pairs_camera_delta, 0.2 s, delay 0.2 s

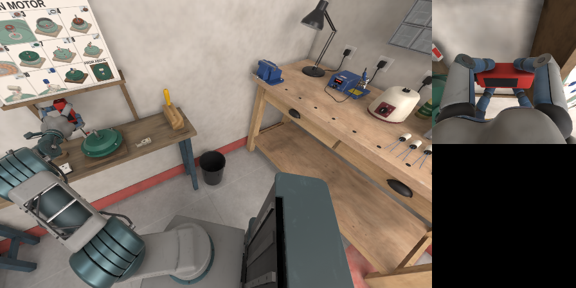R -687 -145 772, -30 -68 67, 67 -65 -36, 57, tips 0 -38 156, 39 0 156, 0 38 156, -40 0 157. Base. Head -78 48. Camera 701, 0 -67 -74

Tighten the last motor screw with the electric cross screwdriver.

position x=+16 y=-44 z=+23 rotation rx=+0.0 ry=+2.0 rz=+2.2 grip=-15 thumb thumb_x=+0 thumb_y=+28 thumb_z=-12 index index_x=-46 index_y=-3 index_z=-27 middle middle_x=+0 middle_y=-46 middle_z=-28 ring ring_x=+45 ring_y=-3 ring_z=-23 | base forward=+0 left=+0 turn_left=+0.0 | head pan=+0.1 tilt=+0.0
